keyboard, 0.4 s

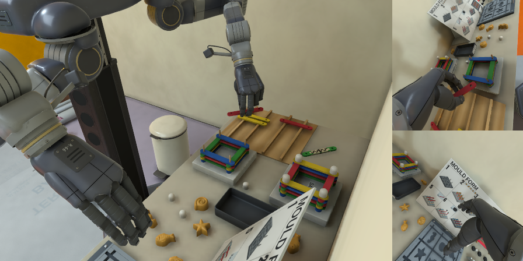R -153 344 280, 0 100 0, 90 0 -43, 96, tips 15 -12 123, 21 106 124, 4 106 125, -13 107 122, -28 104 102. L 117 479 764, 0 100 1, -18 -1 98, 13, tips 15 -33 125, 24 -61 125, 7 -62 125, -10 -40 65, -22 -39 58. Base. Camera 1397, -4 58 81, 100 7 0

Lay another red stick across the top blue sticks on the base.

L> a15 s64 q26 x4
